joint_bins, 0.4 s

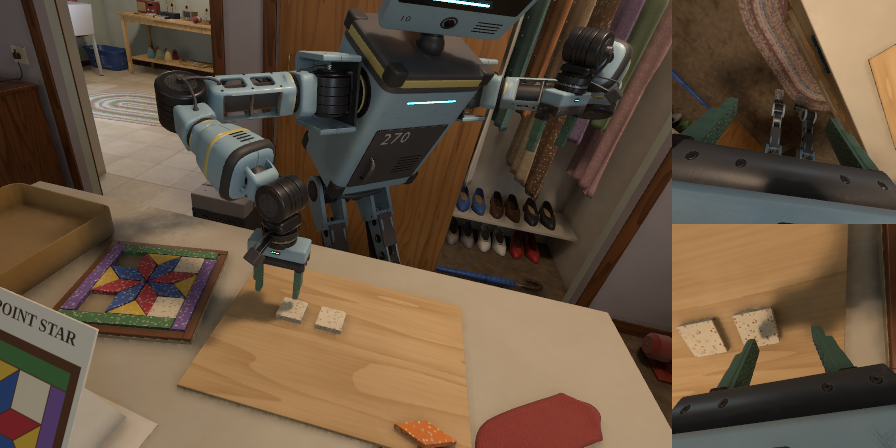R joints 122 96 -115 119 -100 74 67, 333 -492 837, -1 0 -100, -67 -74 1, 67. L joints 122 35 -65 114 107 -113 83, 406 149 1112, 0 0 -100, 0 -100 0, 110. Torso joints 416. Base. Camera 859 -741 1362, -69 49 -53, 52 85 11

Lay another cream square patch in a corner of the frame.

122 106 126 120 128 119 149 155 128 128 128 128 128 128 128 255 128 128 128 128
